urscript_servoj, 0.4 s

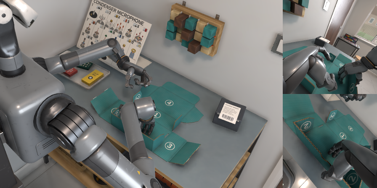R joints 14 49 -42 122 35 -76 38, 446 -151 29, -30 -5 -95, 90 32 -30, 60, tips 17 8 124, 27 84 125, 6 84 124, -16 86 121. L joints 35 21 -23 81 91 -71 7, 562 -29 146, -56 -65 -51, -76 65 0, 28, tips 17 -16 108, 27 -77 109, 6 -44 75, -13 -40 67. Torso joints 682. Camera -245 -700 1059, 58 47 -67, 67 -73 7
servoj([0.2379, 0.8552, -0.7370, 2.1379, 0.6124, -1.3279, 0.6661]) # right
rq_move(96) # right
set_thumb([0.017, 0.008, 0.124]) # right
set_index([0.027, 0.084, 0.125]) # right
set_middle([0.006, 0.084, 0.124]) # right
set_ring([-0.016, 0.086, 0.121]) # right
servoj([0.6094, 0.3665, -0.3949, 1.4100, 1.5899, -1.2366, 0.1140]) # left
rq_move(181) # left
set_thumb([0.017, -0.016, 0.108]) # left
set_index([0.027, -0.077, 0.109]) # left
set_middle([0.006, -0.044, 0.075]) # left
set_ring([-0.013, -0.040, 0.067]) # left
set_torso([0.682])

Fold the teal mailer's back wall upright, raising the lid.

servoj([0.2543, 0.8363, -0.7529, 2.0838, 0.6435, -1.3298, 0.6495]) # right
rq_move(56) # right
set_thumb([0.016, 0.009, 0.124]) # right
set_index([0.029, 0.101, 0.123]) # right
set_middle([0.006, 0.100, 0.126]) # right
servoj([0.5092, 0.2921, -0.2988, 1.3449, 1.6877, -1.1267, 0.3878]) # left
set_torso([0.681])
